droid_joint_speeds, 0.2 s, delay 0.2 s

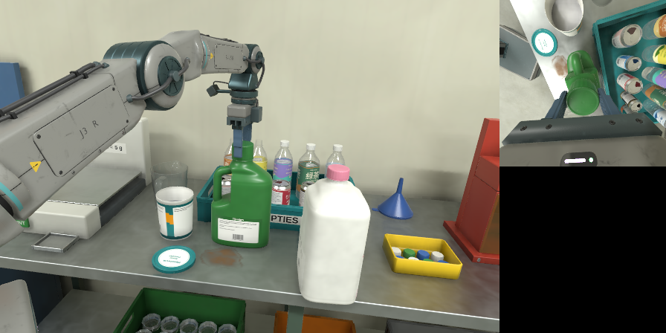R joints -31 63 -5 30 4 87 83, 673 346 271, 0 0 -100, 82 57 0, 57. Torso joints 608. Camera 176 -332 527, 57 74 -34, 80 -60 4

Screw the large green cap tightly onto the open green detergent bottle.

[-0.04, -0.03, -0.16, 0.07, 0.14, -0.04, 1.11, 0.57, 0.000]
